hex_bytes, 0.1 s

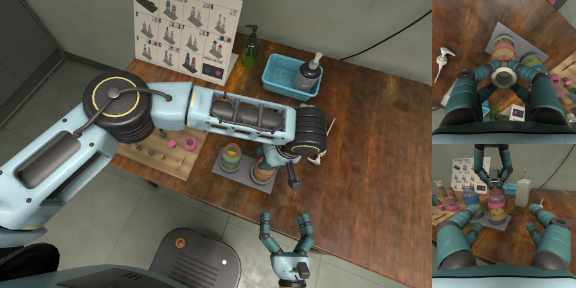R 180 579 52, 3 7 100, 100 1 -3, 81, tips 18 -49 131, 19 49 131, -19 49 131, -19 -49 131. L 155 547 201, -2 99 13, -99 0 -14, 8, tips 19 12 130, 19 -12 130, -19 -12 130, -19 12 130. Base. Camera 711, 1 91 41, 100 -1 0

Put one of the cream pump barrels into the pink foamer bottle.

80080080080080080045480080080080080080080080080080080080080A7FD809800800800FFF800800800800800800800800800800800800800800800
